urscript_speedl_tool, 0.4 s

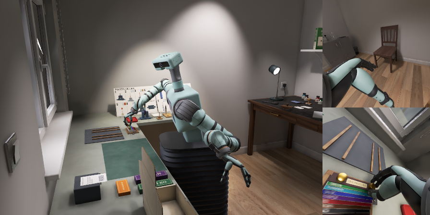R -284 608 1890, 1 100 1, -98 1 19, 15, tips 13 26 105, 21 54 106, 5 53 105. L 285 533 866, -18 82 -54, -94 2 34, 81, tips 13 10 103, 18 -89 104, 3 -90 105. Base. Camera 649, -1 24 97, 100 2 0

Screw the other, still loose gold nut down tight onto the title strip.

speedl(in_tool([0.003, 0.000, -0.001, 0.00, 0.01, -1.13]), a=5) # right
rq_move(187) # right
set_thumb([0.000, -0.005, -0.001]) # right
set_index([-0.004, 0.003, -0.001]) # right
set_middle([0.000, 0.005, -0.001]) # right
speedl(in_tool([0.000, 0.001, 0.000, 0.00, 0.00, 0.00]), a=5) # left
rq_move(0) # left
set_thumb([0.000, 0.000, 0.000]) # left
set_index([0.000, 0.000, 0.000]) # left
set_middle([0.000, 0.000, 0.000]) # left
set_base([0.000, 0.000, 0.000])
